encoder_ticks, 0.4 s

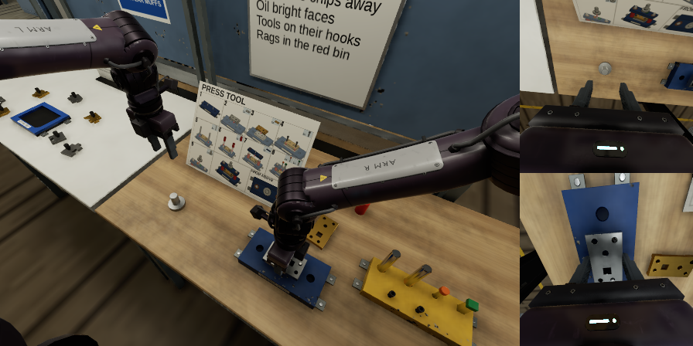R joints 100 6 -125 102 -55 3 -65, 391 -1 50, 1 0 -100, 93 -36 0, 56. L joints 123 42 -137 81 -71 27 104, 554 349 222, 0 0 -100, -34 -94 0, 49. Torso joints 799. Base. Camera 135 17 667, 65 12 -75, 18 -98 0
3183,2111,624,3203,1428,2077,1309,56,3452,2531,493,2973,1240,2354,3227,49,799,0,0,2048

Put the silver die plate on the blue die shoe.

3170,2106,617,3192,1433,2072,1303,70,3451,2531,493,2972,1240,2354,3227,49,799,0,0,2048
